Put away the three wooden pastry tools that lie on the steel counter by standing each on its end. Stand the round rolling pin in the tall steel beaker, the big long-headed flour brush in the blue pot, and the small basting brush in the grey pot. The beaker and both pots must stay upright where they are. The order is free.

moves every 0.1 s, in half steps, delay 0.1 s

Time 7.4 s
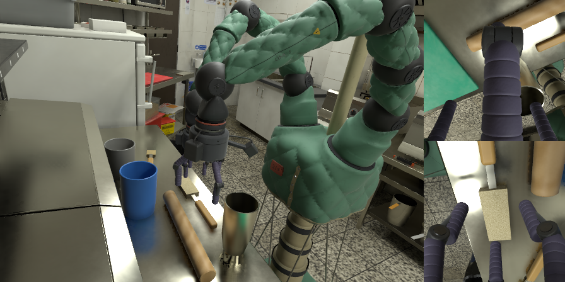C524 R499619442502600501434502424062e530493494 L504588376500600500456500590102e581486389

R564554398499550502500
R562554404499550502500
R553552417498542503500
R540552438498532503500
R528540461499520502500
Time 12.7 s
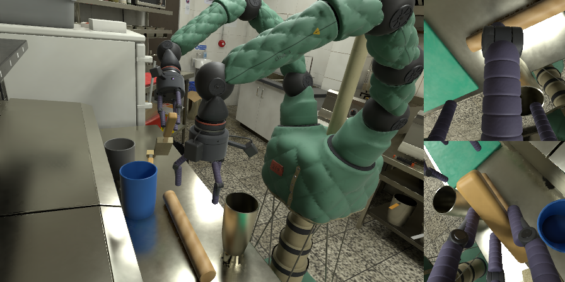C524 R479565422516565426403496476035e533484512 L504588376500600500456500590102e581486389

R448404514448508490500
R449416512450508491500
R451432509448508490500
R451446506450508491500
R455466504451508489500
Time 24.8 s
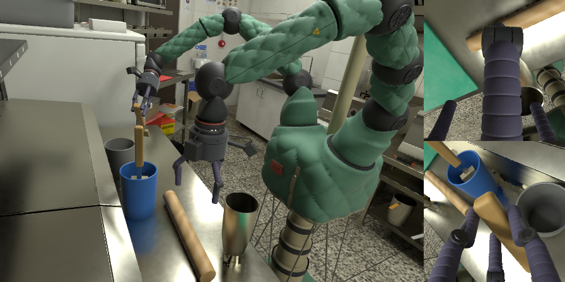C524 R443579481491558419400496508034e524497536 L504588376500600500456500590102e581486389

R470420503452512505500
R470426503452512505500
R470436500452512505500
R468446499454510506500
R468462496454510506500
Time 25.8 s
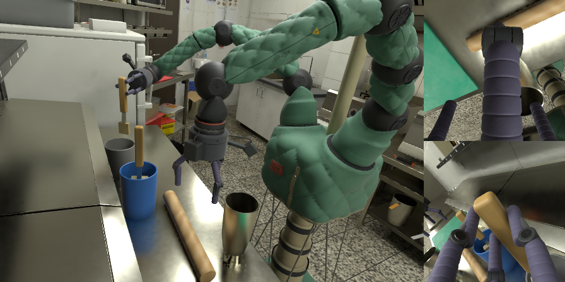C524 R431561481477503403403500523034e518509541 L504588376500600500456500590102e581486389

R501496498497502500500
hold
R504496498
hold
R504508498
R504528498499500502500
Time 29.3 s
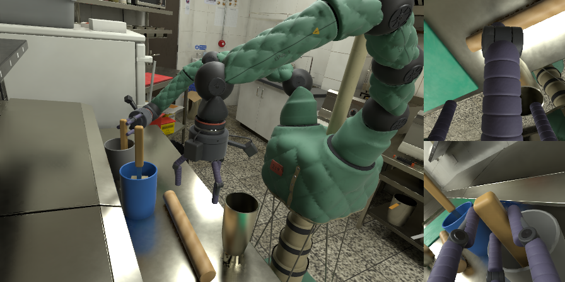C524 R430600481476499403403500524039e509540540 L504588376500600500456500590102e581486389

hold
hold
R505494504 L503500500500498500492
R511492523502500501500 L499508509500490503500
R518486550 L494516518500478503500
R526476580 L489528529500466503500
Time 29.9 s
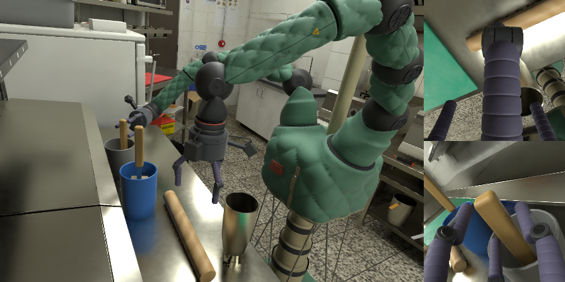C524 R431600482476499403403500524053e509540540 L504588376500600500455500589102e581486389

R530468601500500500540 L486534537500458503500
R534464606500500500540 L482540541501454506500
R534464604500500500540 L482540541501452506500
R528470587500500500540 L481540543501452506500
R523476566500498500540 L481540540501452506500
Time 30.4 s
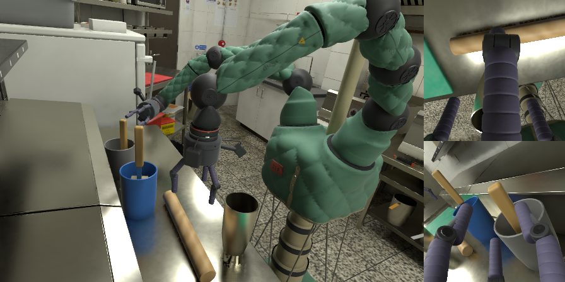C524 R436595501476499403403500524054e514534550 L500596383497600500432498573094e577489391

R515484541500498500536 L479540542502450504500
L481540543502450504500
L481540543502450507500
L482540541502452507500
L484542543502452507500
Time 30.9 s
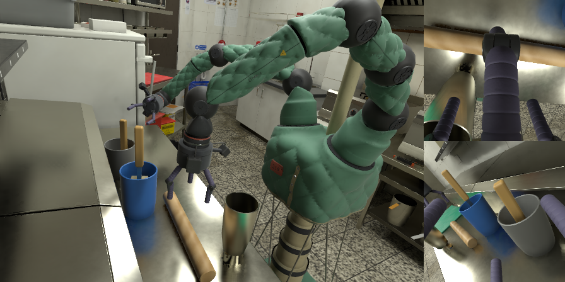C524 R438592510476499403403500524102e516533555 L496604392495600499411496545094e572493394

L482540541501452506500
L484542543501450506500
L484544543501450506500
L485542541502450507500
L484542543502450507500
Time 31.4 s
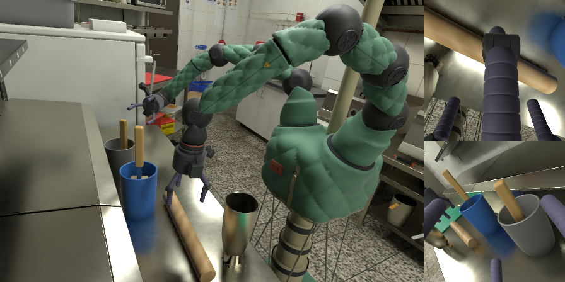C524 R438592510476499403403500524102e516533555 L492614400492600497401492512094e566499398

L484542543502450507500
L484542543502452507500
L483542540502454507500
L485542538502456507500
L488540531501464506500
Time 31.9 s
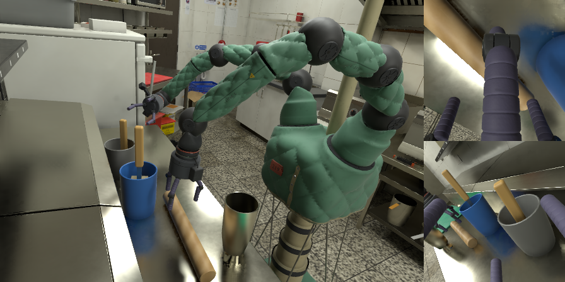C524 R438592510476499403403500524102e516533555 L488623409489599496403488478094e561505404

L492536524502472504500
L495524514
hold
hold
hold
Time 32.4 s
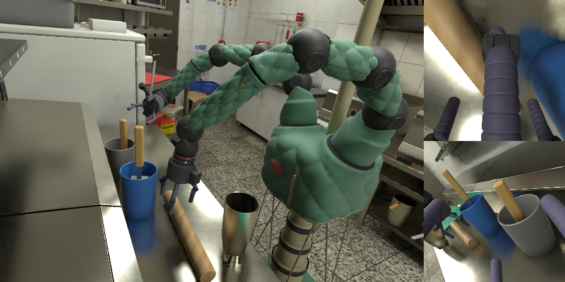C524 R438592510476499403403500524102e516533555 L485630414487599494409486460094e558510407

hold
hold
L506496499
L506494499
L507494498
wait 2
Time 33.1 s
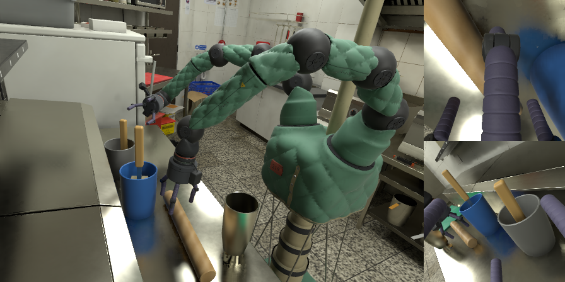C524 R438592510476499403403500524102e516533555 L486630414487599494409486460094e558510407

L503496500
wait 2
L503520500
L504544501
L506562499
L504560501
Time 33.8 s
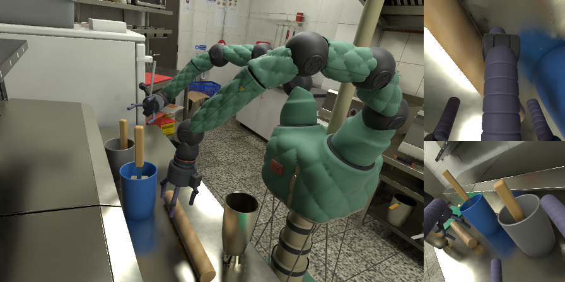C524 R438592510476499403403500524102e516533555 L486634414488599494409486460094e557512407

L503540500
hold
hold
L503498500500500500460
L503498500500500500460
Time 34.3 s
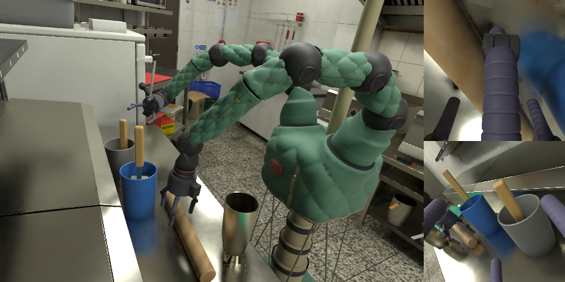C524 R438592510476499403403500524102e516533555 L486641414487599494409486460094e555518407

L501498498500500500460
hold
L503496500502500501460
L504496498502500501460
L503496500500500500490
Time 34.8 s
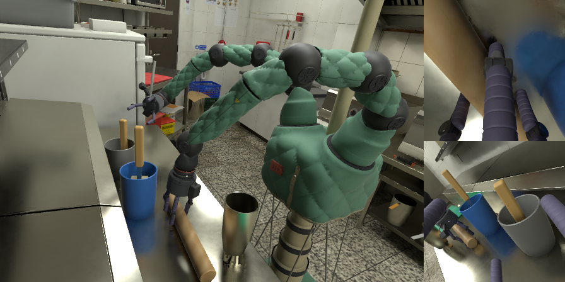C524 R438592510476499403403500524102e516533555 L486641414487599494409486460062e555518407

L503496500500500500490
L503496500500500500490
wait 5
L507470498502500501500
L512440494506500502500
L521402485512500504500
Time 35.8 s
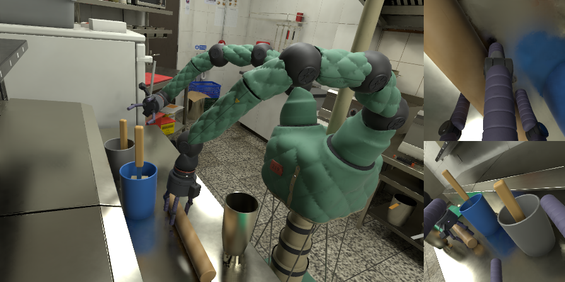C524 R438592510476499403403500524102e516533555 L486640414488599495409487460061e555518406

L531378478519500504500
L536366471525500506500
L538360465531500508500
L537360463535500510500
L535360461535500513500
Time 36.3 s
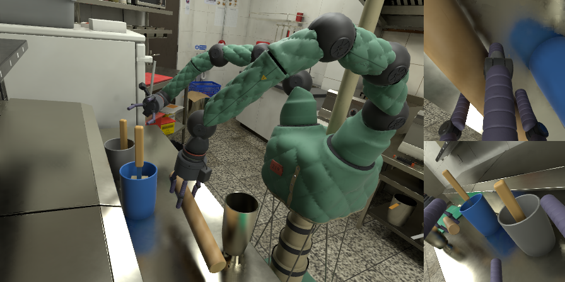C524 R438592510476499403403500524102e516533555 L491618410483598509410488458061e567500399

L531358461534498515500
L530356462535498516500
L530356465537498517500
L534356468540500517500
L538356468541500518500
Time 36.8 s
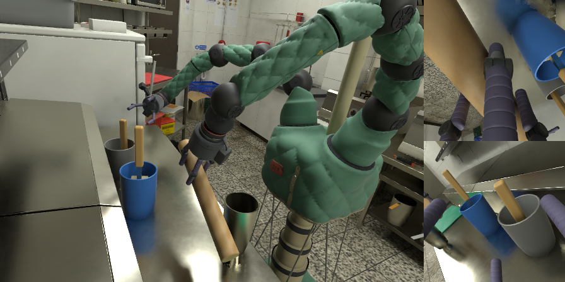C524 R438592510476499403403500524102e516533555 L497591403472590532412489454061e586485390

L541358471541500518500
L547362473543498519500
L550366475544498522500
L555374476544498522500
L558384475544498522500
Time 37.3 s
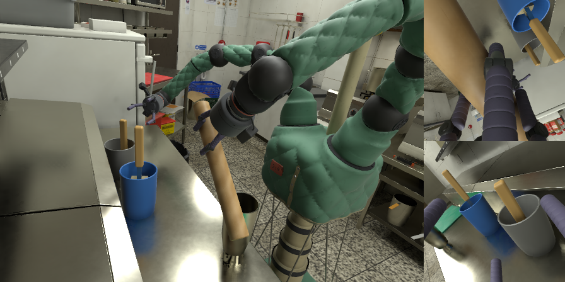C524 R438592510476499403403500524102e516533555 L505564397460573556414491450061e603476385

L558394475544496522500
L558404478545496523500
L557418480545496523500
L556430481542496523500
L553444482544498522500
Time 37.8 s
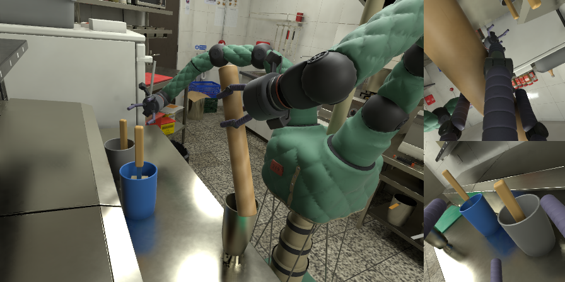C524 R438592510476499403403500524102e516533555 L516544393449545573417494445061e616473383

L550456482544498522500
L546472484542498521500
L543486485539496521500
L538496488533498516500
L533502492527498514500
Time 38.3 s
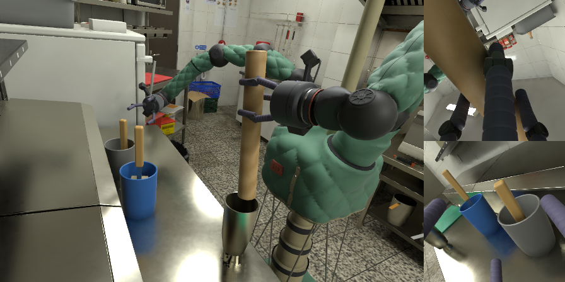C524 R438592510476499403403500524102e516533555 L526536390442513581419498442061e620475379

L522500494
hold
hold
hold
L504522501503500500500
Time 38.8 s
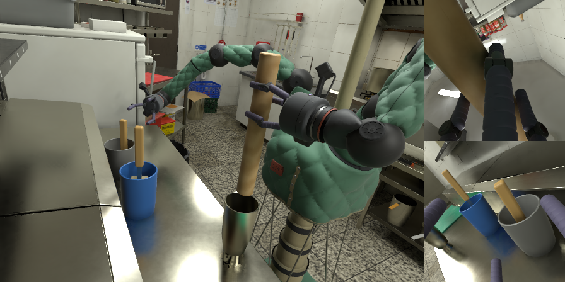C524 R438592510476499403403500524102e516533555 L530537389441500581419499441061e620478377

L504550501
L504582501
L503602500503500500500
L503620500
L504630501
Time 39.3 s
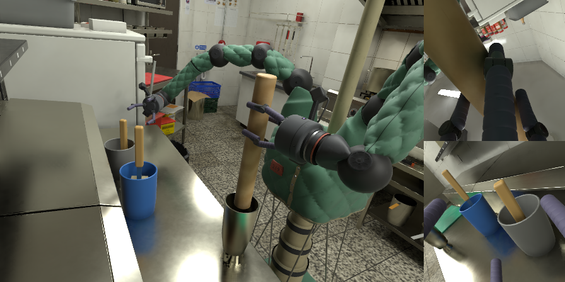C524 R438592510476499403403500524102e516533555 L530550389441499581419500441061e616484372

L504630501
L503624502
L503608502
L503592502
L504568501e475552470
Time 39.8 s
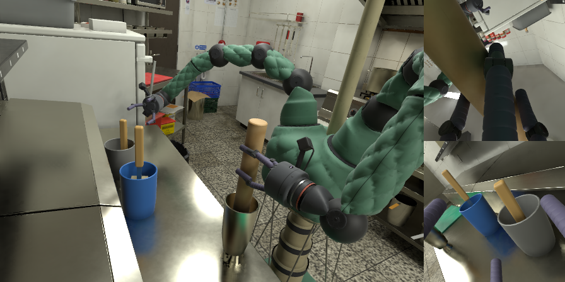C524 R438592510476499403403500524102e516533555 L530576389441499581419500441061e608501362

L504550501e480540476
hold
L502510501
L502500501
hold
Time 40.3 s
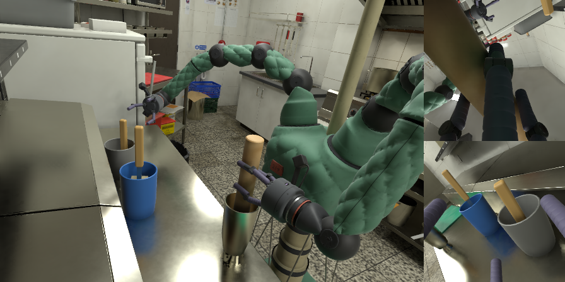C524 R438592510476499403403500524102e516533555 L530584389441499581419501441061e605508358

hold
L503498500
L503498500500500500520
hold
hold
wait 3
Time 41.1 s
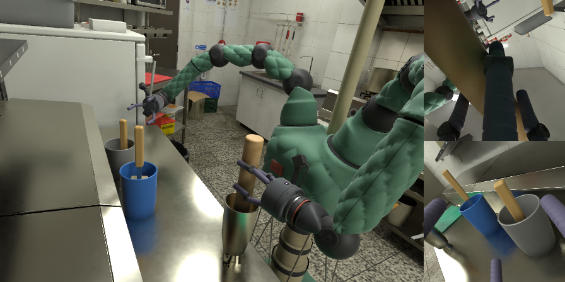C524 R438592510476499403403500524102e516533555 L530584389441500581419501441070e605508358

hold
L503498500
L511494488
L524488468
L541478443
L558470421
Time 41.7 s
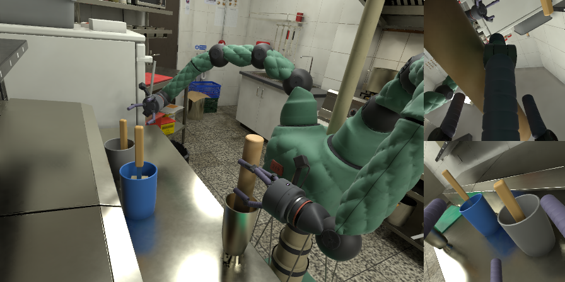C524 R438592510476499403403500524102e516533555 L531584388441500581419501441081e606508358

L566466409502500501521
L568464406
L561468416
L552472429
L536480450
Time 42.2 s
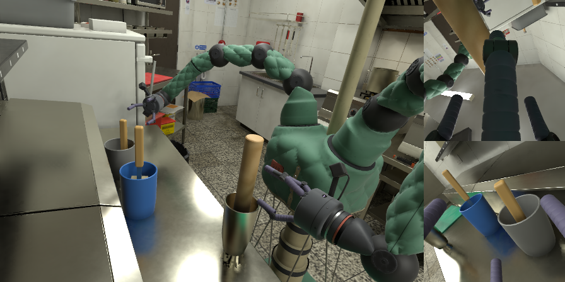C524 R438592510476499403403500524102e516533555 L543578371441499581419501441094e615506355

hold
hold
L504496498
hold
hold
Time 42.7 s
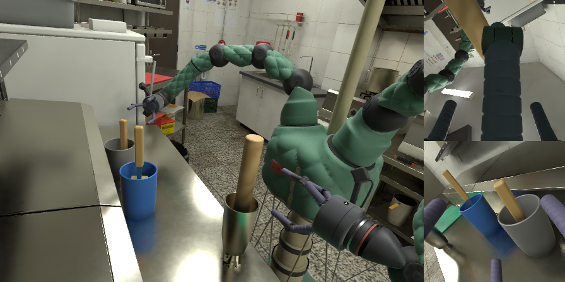C524 R438592510476499403403500524102e516533555 L547576364441499581419501441102e618506354

hold
hold
hold
hold
hold
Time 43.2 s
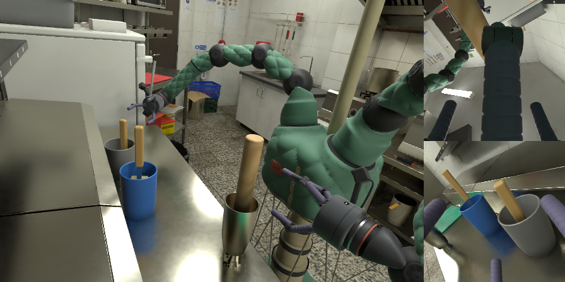C524 R438592510476499403403500524102e516533555 L547576364441499581419501441102e618506354

hold
hold
hold
hold
hold
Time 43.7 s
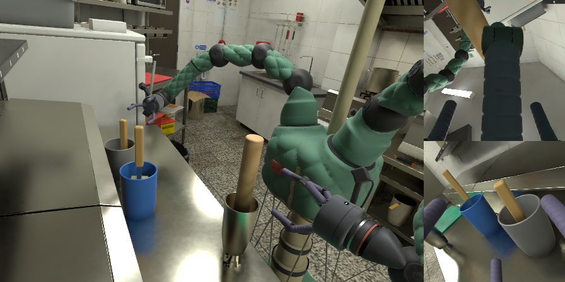C524 R438592510476499403403500524102e516533555 L547576364441499581419501441102e618506354

done
